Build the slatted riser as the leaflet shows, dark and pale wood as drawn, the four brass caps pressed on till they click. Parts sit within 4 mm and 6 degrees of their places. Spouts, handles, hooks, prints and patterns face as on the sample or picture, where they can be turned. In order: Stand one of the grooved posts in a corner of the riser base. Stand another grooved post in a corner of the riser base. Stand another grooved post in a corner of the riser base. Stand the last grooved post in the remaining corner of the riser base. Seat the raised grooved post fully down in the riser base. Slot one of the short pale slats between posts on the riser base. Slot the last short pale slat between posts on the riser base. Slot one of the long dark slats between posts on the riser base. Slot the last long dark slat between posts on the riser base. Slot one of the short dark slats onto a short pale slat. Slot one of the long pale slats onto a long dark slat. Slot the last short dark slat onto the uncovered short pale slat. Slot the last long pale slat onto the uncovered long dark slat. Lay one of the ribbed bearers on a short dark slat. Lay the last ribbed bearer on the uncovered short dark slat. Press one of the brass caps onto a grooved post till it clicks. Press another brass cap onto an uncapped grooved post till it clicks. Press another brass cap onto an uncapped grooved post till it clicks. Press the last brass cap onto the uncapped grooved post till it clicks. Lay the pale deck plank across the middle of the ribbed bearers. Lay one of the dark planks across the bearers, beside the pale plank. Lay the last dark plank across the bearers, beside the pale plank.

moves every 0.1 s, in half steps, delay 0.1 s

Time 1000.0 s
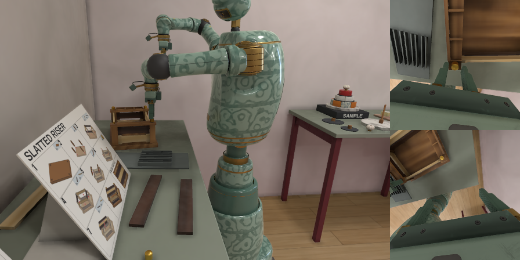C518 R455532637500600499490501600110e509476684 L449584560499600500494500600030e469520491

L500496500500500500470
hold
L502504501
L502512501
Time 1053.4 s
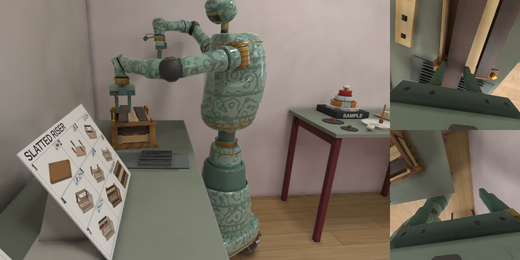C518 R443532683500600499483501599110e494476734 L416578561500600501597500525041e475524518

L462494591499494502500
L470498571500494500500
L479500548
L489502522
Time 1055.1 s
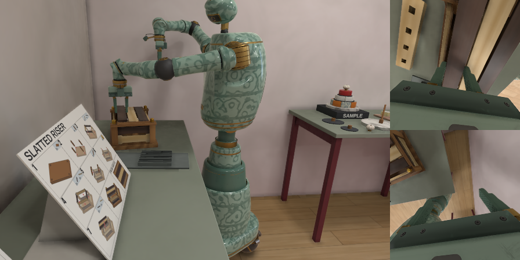C518 R443532683500600499483501599110e494476734 L407585583500600501595500530041e468526543

hold
hold
hold
L501500498500500500515
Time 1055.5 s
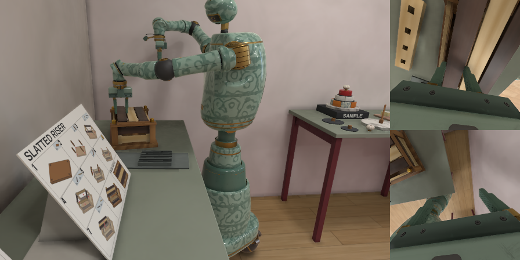C518 R443532683500600499483501599110e494476734 L407586583500600501595500530041e468527543

hold
hold
hold
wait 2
L502486501
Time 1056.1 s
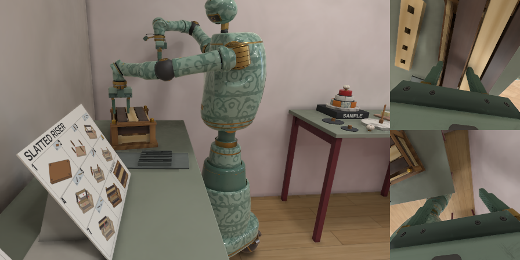C518 R443532683500600499483501599110e494476734 L408586583500600501595500530056e468527543

L502470501
L504442498
L511422496500500500540
L531414494500500500540
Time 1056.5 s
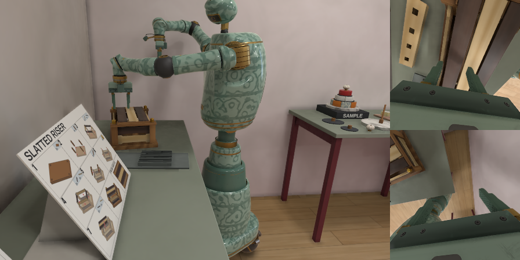C518 R443532683500600499483501599110e494476734 L408577583500600501595500530059e468524541

L552418491498500499526e508450442
L571432483e514450429
L583444480
L579456482
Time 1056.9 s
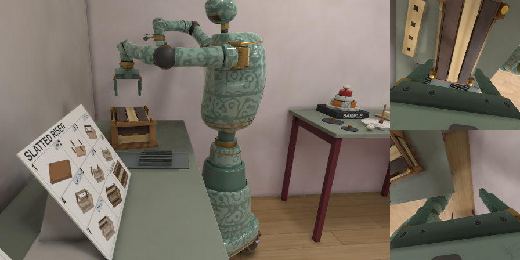C518 R443532683500600499483501599110e494476734 L420562581499600500595501530100e469514529

L570462484
L552472491
L535480492
L519490495
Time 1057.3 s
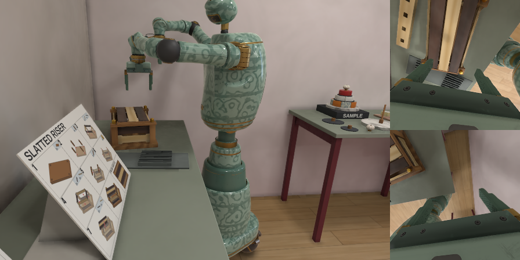C518 R443532683500600499483501599110e494476734 L433554578499600500595501530100e474507518

L510496498
hold
hold
hold
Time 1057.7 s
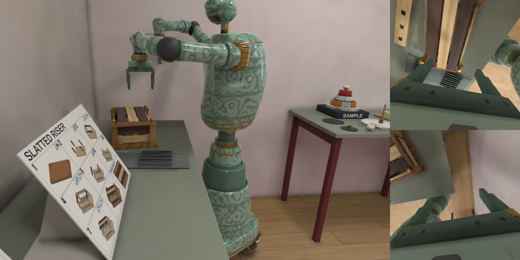C518 R443532683500600499483501599110e494476734 L434554577500600500595500530100e475506517

hold
hold
hold
hold
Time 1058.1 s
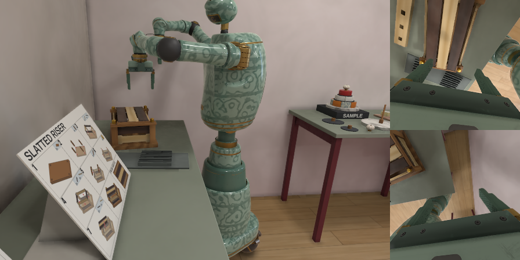C518 R443532683500600499483501599110e494476734 L434554577500600500595500530100e474506517

hold
hold
hold
hold
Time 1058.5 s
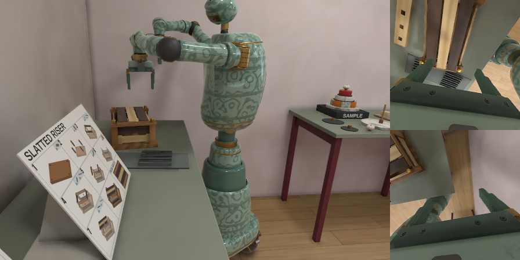C518 R443532683500600499483501599110e494476734 L434554577500600500595500530100e474506517

done
